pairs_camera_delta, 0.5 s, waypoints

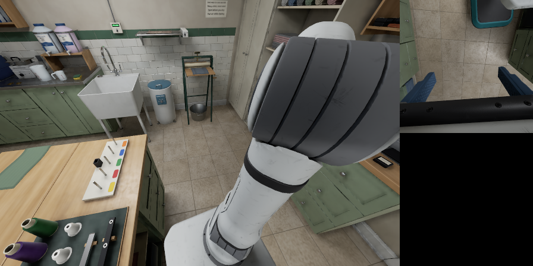R 295 -53 539, 0 73 68, -94 23 -25, 110. Base. Camera 1531, 0 -73 -68

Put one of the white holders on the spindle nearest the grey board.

position x=+0 y=+0 z=-1 rotation rx=+0.1 ry=+0.0 rz=+0.0 | base forward=+40 left=-1 turn_left=+0.5
